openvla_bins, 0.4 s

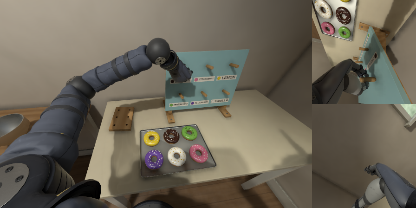R 563 -41 136, 39 -61 69, 92 28 -27, 96, tips 15 -12 123, 21 106 124, 4 106 125, -13 107 122, -28 104 102. L 132 -163 519, 55 -49 67, -28 -87 -40, 7, tips 15 -36 124, 25 -59 125, 6 -56 124, -10 -43 56, -22 -42 51. Head 24 42. Camera 533, 0 -74 -67

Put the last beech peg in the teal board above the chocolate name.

128 128 128 128 128 128 255 128 128 128 128 128 128 128 128 128 128 128 128 128 128 128 130 133 117 128 128 128 46 127 139 130 129 120 129 128 120 129 128 128 129 128 128 128 128 128
